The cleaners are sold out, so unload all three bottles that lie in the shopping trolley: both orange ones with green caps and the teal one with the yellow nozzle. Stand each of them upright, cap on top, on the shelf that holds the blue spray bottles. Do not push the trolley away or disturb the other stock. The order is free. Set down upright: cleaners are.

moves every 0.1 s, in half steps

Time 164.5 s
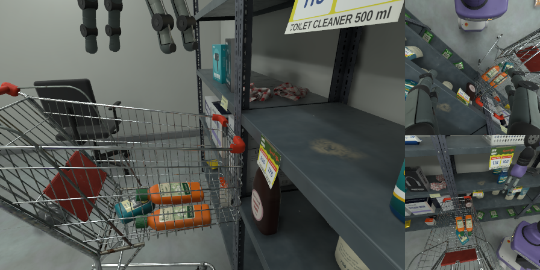C523 R479501327500600500420500560127t518426647i518574647m482574647r482426647e426450264

hold
R499508515t500506500i500494500m500494500r500506500
R497518537498496502500t500512500i500489500m500489500r500511500
R496532564498494502500t500511500i500489500m500489500r500511500
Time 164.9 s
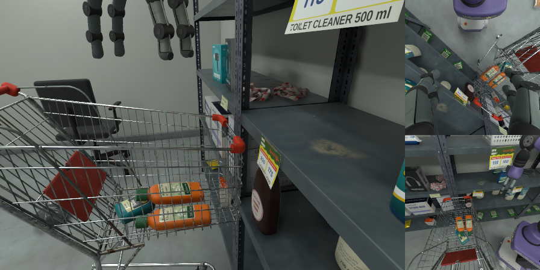C523 R478503333499600499419500558115t518435647i518565647m482565647r482435647e428450266

R496542582498496502500t500509499i500489499m500489499r500511499
R493546593498496502500t500506500i500496500m500496500r500504500
R494548597i500496500m500496500r500504500
R492550595502500500500t500499501i500493501m500493501r500507501
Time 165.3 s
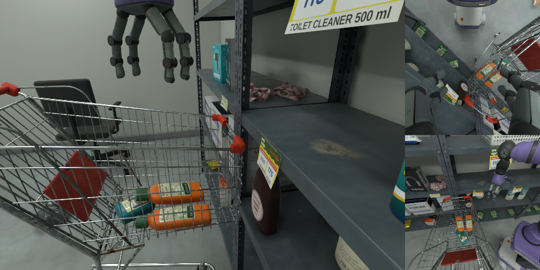C523 R477514353498600498417499556101t518442647i518558647m482558647r482442647e436452280

R493550593506504499500t500509502i500476501m500476501r500524501
R493552593506506501500t500501500i500500499m500500499r500500499
R493554593508508500500t500508500i500492500m500492500r500508500
R493556593510512498500t500497499i500512499m500512499r500488499
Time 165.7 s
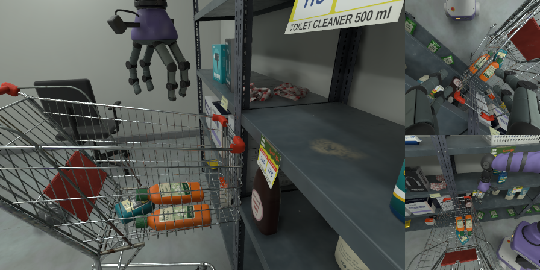C523 R476526374498600502421497561086t518447648i518548647m482548647r482452647e443457295

R493558589510514498500t500497499
R494562587512514500500
R496566586514516499500
R496568582514518499500
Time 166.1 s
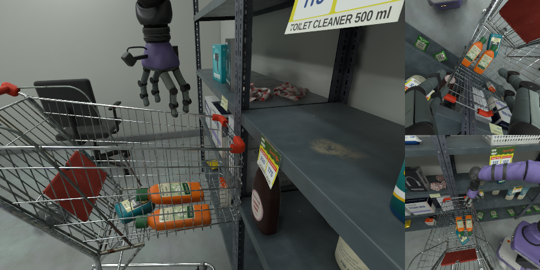C523 R474540394499599511428492569098t518443647i518556647m482556647r482444647e447463309

R495570578513518502500
R496574574513520502500
R497582570511520502500
R499588559505522503500
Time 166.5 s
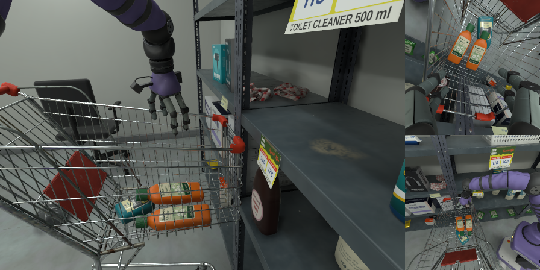C523 R473558410500598518440486579098t518443647i518556647m482556647r482444647e449473321

R500594551501522506500
R498598543497522507500
R499600537495522507500
R500602533493520505500
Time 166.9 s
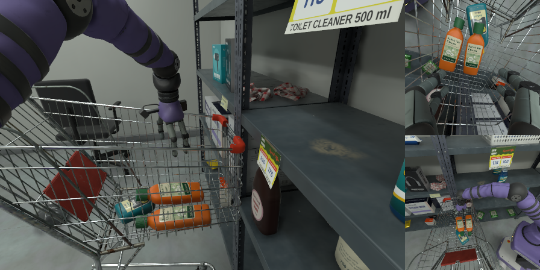C523 R473580420497599515455486588098t518443647i518556647m482556647r482444647e451487334

R501604528493520505500
R499602527493518505500
R501596524495516505500
R500584520497514505500
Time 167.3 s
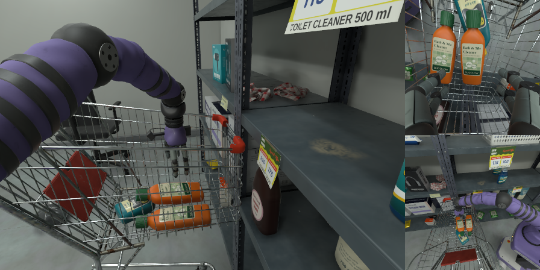C523 R473602425495599510468489594098t518443647i518556647m482556647r482444647e453506345

R498570513498508502500
R499544506498504500500
R500518502
R500502500
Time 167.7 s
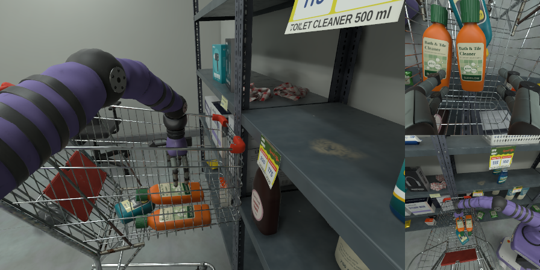C523 R473611427494599508471490595098t518443647i518556647m482556647r482444647e454515349

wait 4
R500498500
hold
hold
R500502500
R500520502
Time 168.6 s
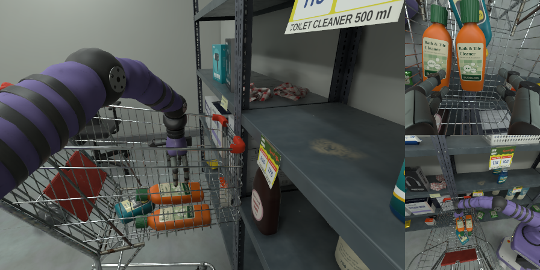C523 R473610427494599509471490595098t518443647i518556647m482556647r482444647e454515349

R498544502
R497568505
R495580507498498498500
R495572507
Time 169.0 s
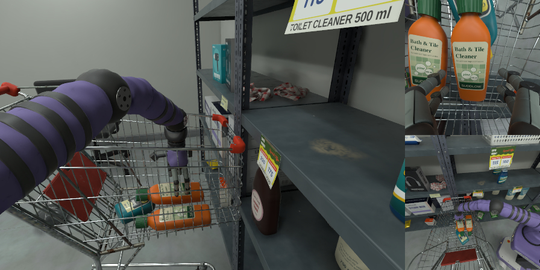C523 R472624428495600508470491595098t518443647i518556647m482556647r482444647e454525351

R496556503
R498536502
R498524502
R498512500
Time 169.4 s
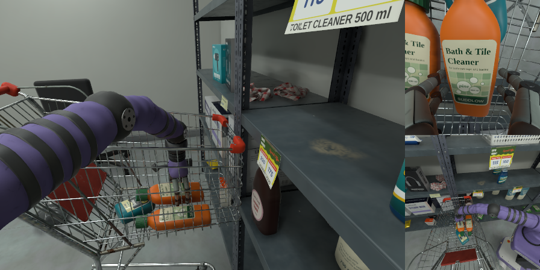C523 R472633429495600507470492595098t518443647i518556647m482556647r482444647e454534353

hold
hold
Rt500506500i500498500m500498500r500502500
Rt500511500i500493500m500493500r500508500
Rt500513500i500489500m500489500r500511500
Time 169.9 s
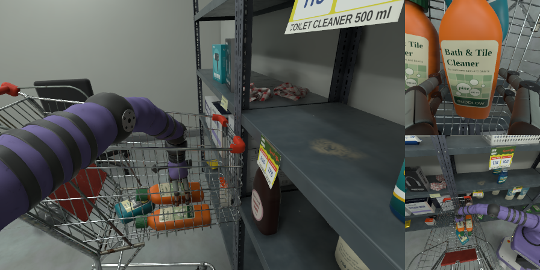C523 R472634429495600507470491595091t518448647i518555647m482555647r482446647e454534353

Ri500489500m500489500r500511500
Rt500494500i500489500m500489500r500510500
Rt500504500i500485499m500485499r500514499
Rt500518499i500469496m500470496r500530496
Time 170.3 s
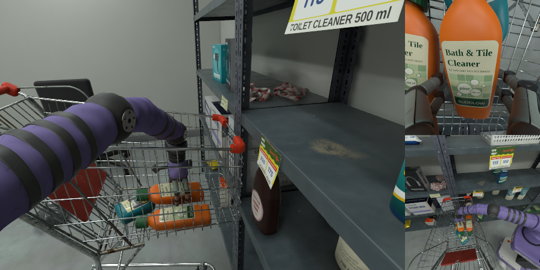C523 R472634429495600507470491595082t518450647i518547647m482547647r482451647e454534353

Rt500530496i500457490m500457490r500545490
Rt500527496
hold
hold
R502472500502502502500
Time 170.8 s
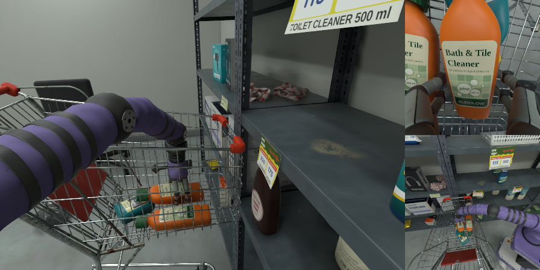C523 R472634429495600507470491595075t518454647i518544647m482544647r482454647e454534353

R502446502504506501500
R503434507511516502500
R504438509517526505500
R506448511520530506500e501436485
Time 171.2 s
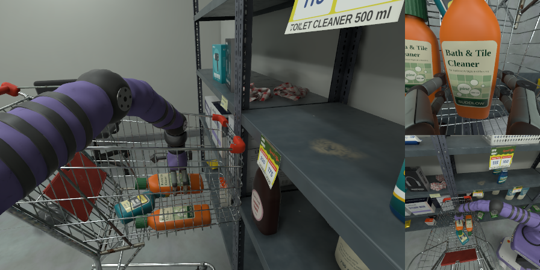C523 R472623430494599516481483597075t518454647i518544647m482544647r482454647e455521350

R507458513522530506500
R503466514522530506500
R504464511520532506500
R502462512520530506500
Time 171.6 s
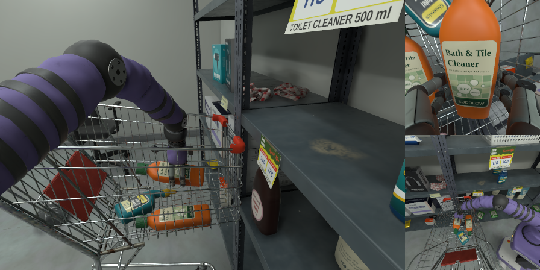C523 R474615434495595532506468595075t518454647i518544647m482544647r482454647e455510347

R502460512522530506500
R503454507522530506500
R503448506520530506500
R503442504520530506500
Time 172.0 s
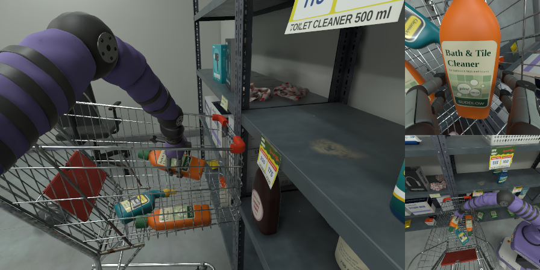C523 R474606436500588548528454584075t518454647i518544647m482544647r482454647e454501343

R502438502519530504500
R504436499519530504500
R504436497522530506500
R507438497522530506500
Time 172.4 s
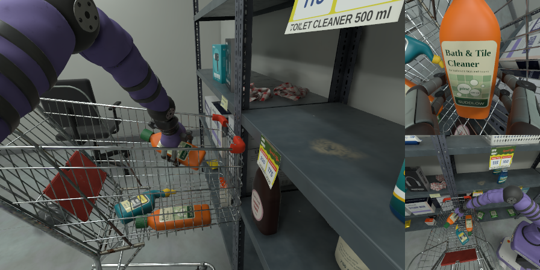C523 R475592437509580560549444567075t518454647i518544647m482544647r482454647e451490337

R509440494522530506500
R507444495522530506500
R509446494521530504500
R511446492521530504500
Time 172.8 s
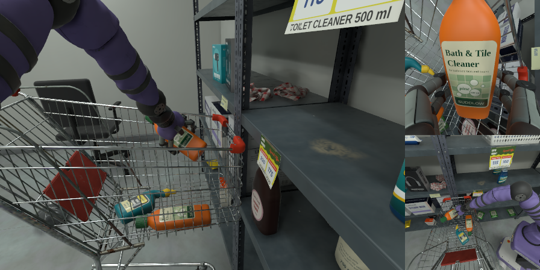C523 R478580436521570569564437544075t518454647i518544647m482544647r482454647e448483332

R513446491522530506500
R516448489522530506500
R516450489521530504500
R518450486523528504500
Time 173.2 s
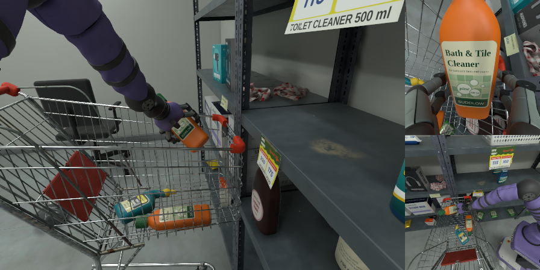C523 R482569434535559573574435517075t518454647i518544647m482544647r482454647e444477328

R521450484523528506500
R523450481523530506500
R523450483523530506500
R525454481523528506500
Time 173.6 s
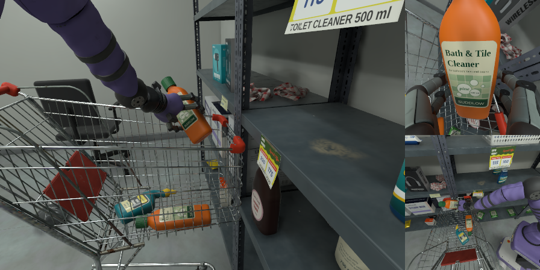C523 R487558431549548573578438488075t518454647i518544647m482544647r482454647e443473324

R528456478523528506500
R528458476523528506500
R530462476523528504500
R532464477525528503500
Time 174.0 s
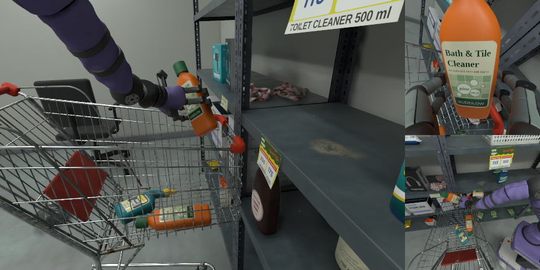C523 R494549426563537568575446461075t518454647i518544647m482544647r482454647e442471322

R532464477525528505500
R532466476523528506500
R534468473523528506500
R534472473523528506500
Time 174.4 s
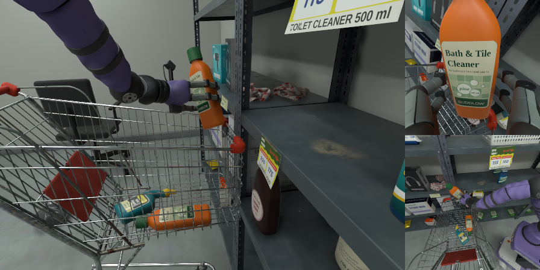C523 R502542420575528560566459437075t518454647i518544647m482544647r482454647e442470321

R534472473525528505500
R534472473525528505500
R535474473523528506500
R535474471523528506500
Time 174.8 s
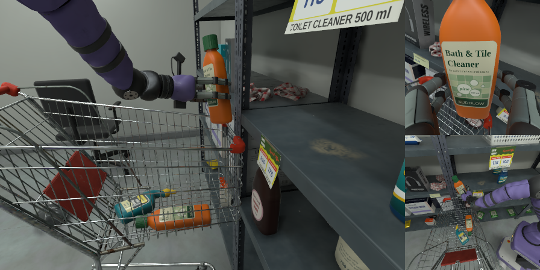C523 R510537414586522547551476418075t518454647i518544647m482544647r482454647e442471321

R533474471525528505500
R531474472523526506500
R532476474521524504500
R528480476519522502500
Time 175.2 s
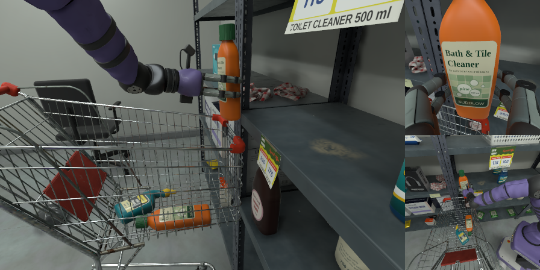C523 R518532408593518532534493406075t518454647i518544647m482544647r482454647e443471322

R521484484515516503500
R510490490509508502500
R501494496504504499500
hold
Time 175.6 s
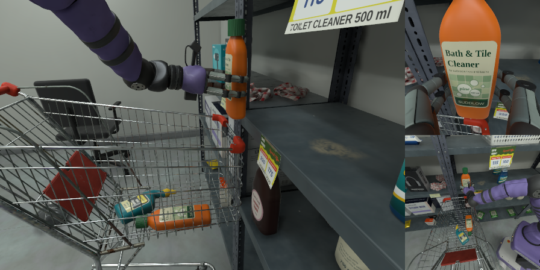C523 R521530405595518526526501404075t518454647i518544647m482544647r482454647e444472322

hold
R515498501
R533498504
R560500507
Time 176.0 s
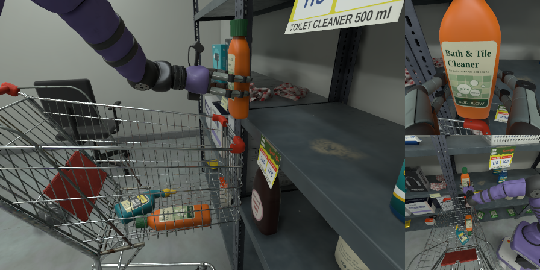C523 R524530406595517526526501404075t518454647i518544647m482544647r482454647e445473323

R579500509
R593500505500500500500
R595498508
R595500516
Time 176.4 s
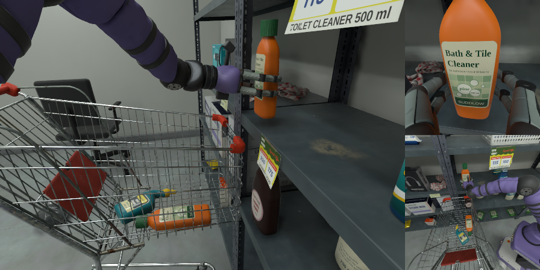C523 R544531407595518525526500403075t518454647i518544647m482544647r482454647e454479326

R595502518500498500500
R589504515
R580504511
R562510506
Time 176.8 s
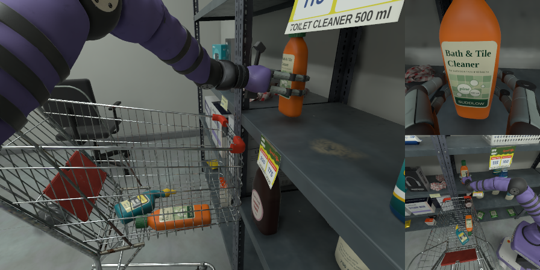C523 R563532412595518526527500404075t518454647i518544647m482544647r482454647e464489330

R545518503
R526516499
R512514500
R504506499
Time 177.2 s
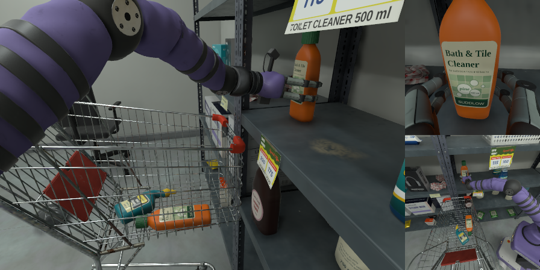C523 R571537412595518526527500404075t518454647i518544647m482544647r482454647e468494331

R500502498
R500500498
hold
hold
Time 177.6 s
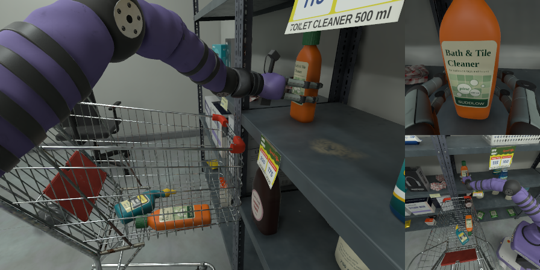C523 R571537412595517526527500404075t518454647i518544647m482544647r482454647e469495332

hold
R498500498t500513499i500479497m500479497r500523497
Rt499500500i500500501m500500501r500500501
Rt500499500i500501500m500501500r500499500
Rt500499500i500501500m500501500r500499500
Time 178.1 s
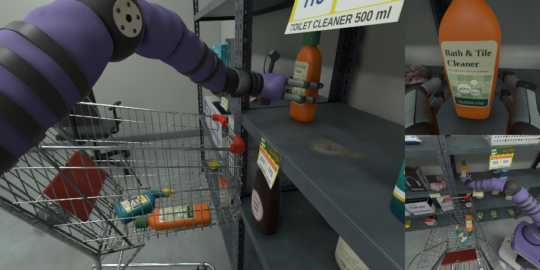C523 R571537412595517526527500404080t518451647i518547647m482547647r482451647e469494332

Rt500499500i500501500m500501500r500499500
Rt500499500i500501500m500501500r500499500
Rt500494500i500507500m500507500r500494500
Rt500493500i500508500m500508500r500493500
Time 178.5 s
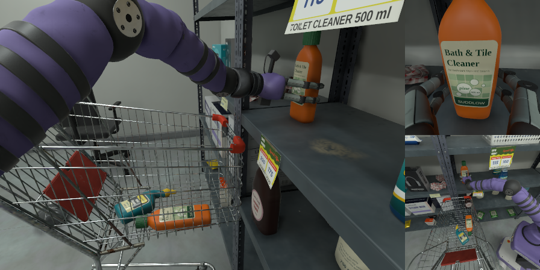C523 R571537412595518526527500404085t518449647i518549647m482549647r482449647e469494332

Rt500495500i500506500m500506500r500495500
R500500500t500499500r500499500
Rt500501500r500501500
Rm500500499
Rt500501500
hold
Ri500500499
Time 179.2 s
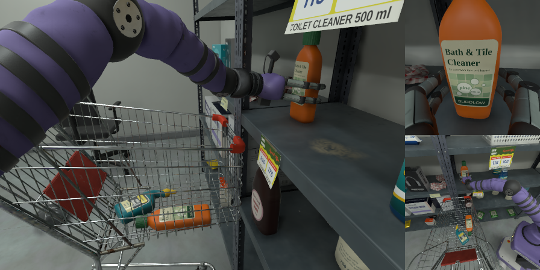C523 R571538412595518526527500404094t518445647i518555647m482555646r482445647e469495332

R487498496498500500500t500498500i500502499m500502500r500498499
R464498491
R434498486496498503500i500502500
R413504484491494508500r500499500
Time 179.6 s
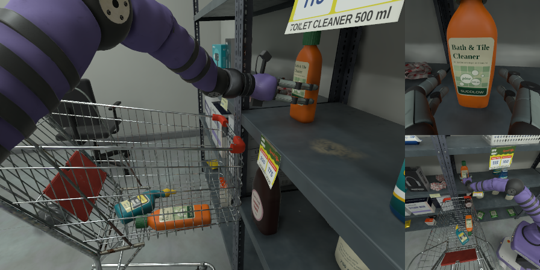C523 R563538411594519527528499404097t518444647i518556646m482556646r482443646e464489330

R404514488484490513500t500498500i500502500m500502500r500498500
R401524493479488518500
R400530497478488521500
R400530499478488521500
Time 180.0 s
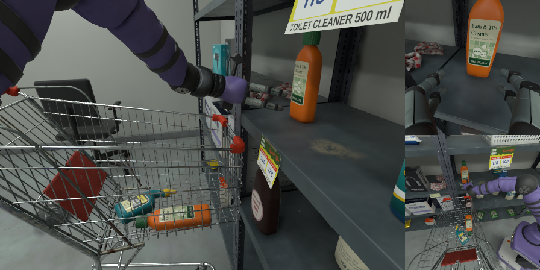C523 R541543409589534531536489407101t518442647i518558647m482558646r482442646e456478325

R400532501478488523500
R401532503480490522500
R403532504480492522500
R402534509480492522500
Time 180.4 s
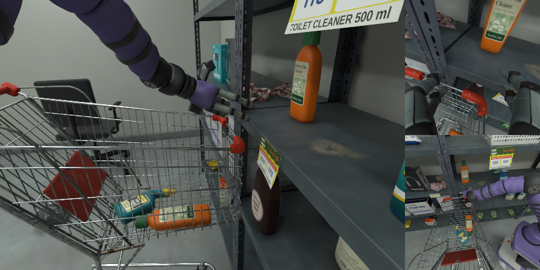C523 R518551409579553531546482413101t518442647i518558647m482558646r482441646e450473322

R402536511480494524500
R405536514480494524500
R407540514482494524500
R409546512483496526500
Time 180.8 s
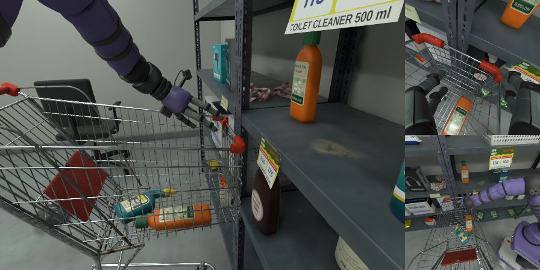C523 R497559412567570526554478419101t518442647i518558647m482558646r482441646e448475324

R410552509483498528500
R414556506483500528500
R415560504483500526500
R420564505485500525500
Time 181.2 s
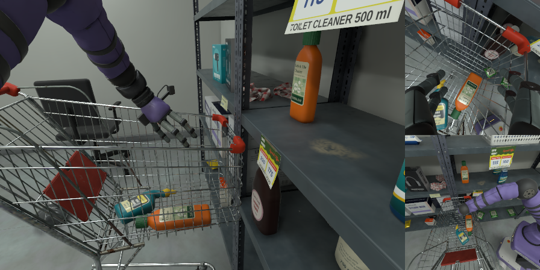C523 R477572413551585516559479422101t518442647i518558647m482558646r482441646e449480330

R420566507485502527500
R422566507487504527500
R422566509486506525500
R420566509487506527500
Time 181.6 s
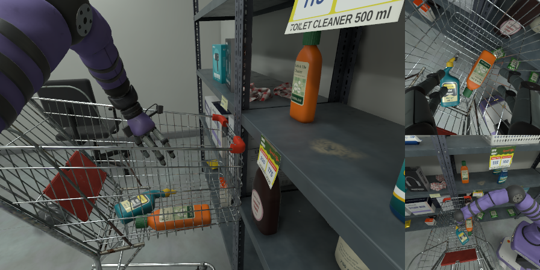C523 R459587415533594505561483422101t518442647i518558647m482558646r482441646e449491338

R419566512487506527500
R421566511487506527500
R425566510487506527500
R430564507488506525500
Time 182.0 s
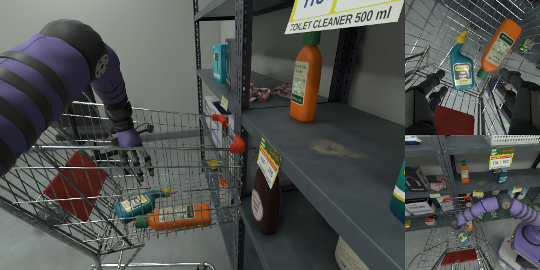C523 R440602417513599494560487421101t518442647i518558647m482558646r482441646e449506347

R442560505491506518500
R462558503494504513500
R480542500
R494518499
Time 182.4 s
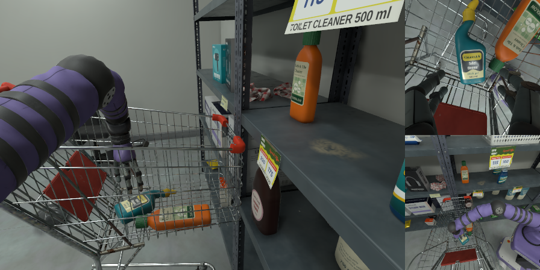C523 R431615417503599488559489420101t518442647i518558647m482558646r482441646e447517351

hold
hold
R501522496
R501546494
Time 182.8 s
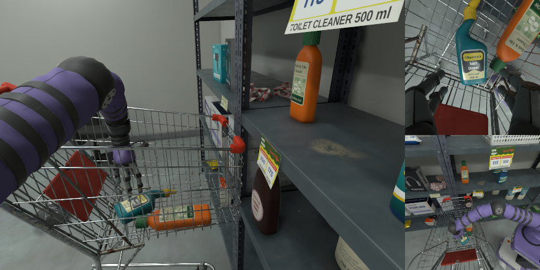C523 R431617417503599489559489420101t518442647i518558647m482558646r482441646e448518352

R504570491498500500500
R504580491
R502572491
R501554494
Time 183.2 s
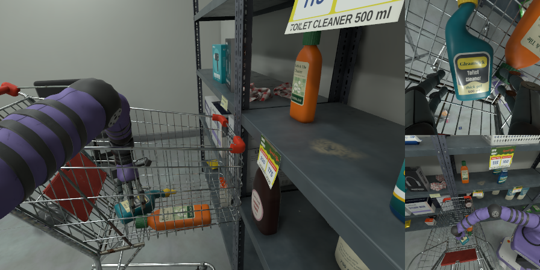C523 R431633415503599488559488420101t518442647i518558647m482558646r482441646e448528354

R501536496
R501524496
R502512498
hold
